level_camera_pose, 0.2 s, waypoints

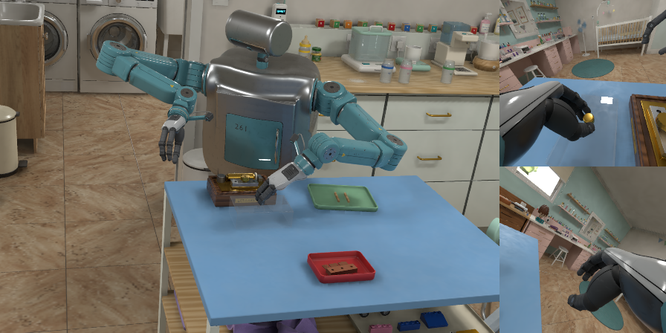R -160 742 1765, 1 86 -50, -33 -47 -82, 41, tips 15 19 124, 24 75 125, 6 75 126. L 116 805 1679, -41 86 30, 59 0 81, 14, tips 15 -30 124, 24 -61 125, 6 -58 125. Base. Camera 1680, 4 39 92, 100 -9 0
R460685691501586450467453418041t500500500i500500500m500500500 L529701670459586530559500581014t500500500i500500500m500500500 B500500500

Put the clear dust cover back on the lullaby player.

Rt499500500 L529697670459586530559500581000t501493498i499503499m499503499
